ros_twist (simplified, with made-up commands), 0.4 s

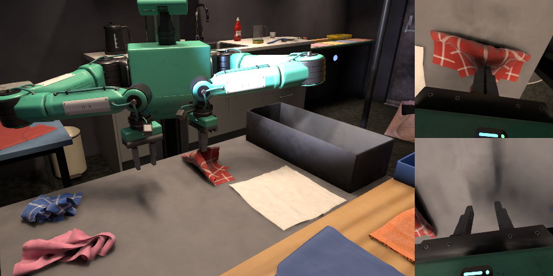R 507 -139 92, -1 1 -100, 35 -94 -1, 40. L 419 61 81, 0 0 -100, -94 -35 0, 2. Base. Camera 1364 -139 534, -90 20 -40, 23 97 -2

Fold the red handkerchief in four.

right_twist: {linear: {x: 0.000, y: 0.000, z: 0.000}, angular: {x: 0.00, y: 0.00, z: 0.00}}
right_gripper: {position: 0.040}
left_twist: {linear: {x: -0.003, y: 0.010, z: 0.098}, angular: {x: 0.00, y: 0.00, z: 0.00}}
left_gripper: {position: 0.000}
cmd_vel: {linear: {x: 0.000, y: 0.000}, angular: {z: 0.000}}
